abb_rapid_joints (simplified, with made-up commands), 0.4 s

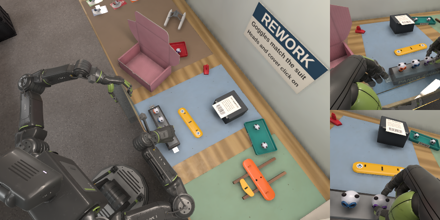R joints 77 33 -69 116 40 -103 111, 520 -98 78, 25 28 -93, 81 -59 4, 11, tips 17 30 124, 16 66 125, 7 45 63, -10 43 56, -22 42 51. L joints 92 60 -72 106 -75 60 -141, 479 147 174, -19 -55 -81, -95 32 1, 55, tips 16 -11 124, 21 -81 125, 4 -81 125, -12 -80 121, -27 -98 106. Torso joints 454. Base. Camera 304 -312 1044, 28 27 -92, 68 -73 -1
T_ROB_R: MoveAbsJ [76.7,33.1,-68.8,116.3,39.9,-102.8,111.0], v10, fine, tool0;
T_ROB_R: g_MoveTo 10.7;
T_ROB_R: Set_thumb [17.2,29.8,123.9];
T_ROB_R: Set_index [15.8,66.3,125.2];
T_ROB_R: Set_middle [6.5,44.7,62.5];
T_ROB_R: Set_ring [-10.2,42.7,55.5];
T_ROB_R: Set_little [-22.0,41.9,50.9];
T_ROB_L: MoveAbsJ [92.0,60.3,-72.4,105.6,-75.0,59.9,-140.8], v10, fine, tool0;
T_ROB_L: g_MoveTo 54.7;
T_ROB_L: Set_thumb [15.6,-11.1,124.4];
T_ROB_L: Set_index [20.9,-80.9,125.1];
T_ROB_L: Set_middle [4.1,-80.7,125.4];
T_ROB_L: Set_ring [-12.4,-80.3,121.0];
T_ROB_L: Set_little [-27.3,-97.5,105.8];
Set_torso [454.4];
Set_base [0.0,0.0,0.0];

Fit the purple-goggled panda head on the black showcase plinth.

T_ROB_R: MoveAbsJ [75.5,32.3,-71.4,116.2,36.7,-103.0,111.4], v40, fine, tool0;
T_ROB_R: g_MoveTo 0.0;
T_ROB_R: Set_thumb [20.5,67.9,105.9];
T_ROB_R: Set_index [23.0,27.2,105.3];
T_ROB_R: Set_middle [6.5,44.6,63.6];
T_ROB_R: Set_ring [-10.2,43.5,56.2];
T_ROB_R: Set_little [-21.6,41.9,50.9];
T_ROB_L: MoveAbsJ [92.0,60.1,-72.4,105.2,-74.9,60.0,-141.0], v10, fine, tool0;
T_ROB_L: g_MoveTo 39.7;
T_ROB_L: Set_thumb [18.5,-54.2,112.3];
T_ROB_L: Set_index [19.4,-56.2,120.1];
T_ROB_L: Set_middle [4.5,-67.1,122.4];
T_ROB_L: Set_ring [-11.9,-74.8,121.0];
T_ROB_L: Set_little [-27.3,-97.8,106.2];
Set_base [0.0,-0.2,0.0];
